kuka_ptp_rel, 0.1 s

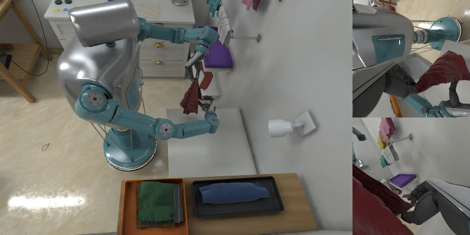R joints 65 -1 -64 32 127 -62 -22, 508 111 192, -65 63 -42, 69 72 0, 34, tips 15 22 124, 21 71 126, 4 72 126. L joints 64 37 -38 107 108 -93 -120, 442 96 364, 41 -65 -65, 91 31 26, 0, tips 16 -43 124, 20 -53 126, 5 -47 126. Torso joints 299. Base. Camera 401 -573 1079, -2 51 -86, 98 17 8

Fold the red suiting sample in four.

R: PTP_REL {A1 -0.10, A2 0.23, A3 -0.74, A4 0.95, A5 0.43, A6 0.77, A7 0.30}
L: PTP_REL {A1 0.17, A2 -0.01, A3 0.05, A4 0.06, A5 0.10, A6 -0.06, A7 0.16}
SET_torso({t1 -1.1})
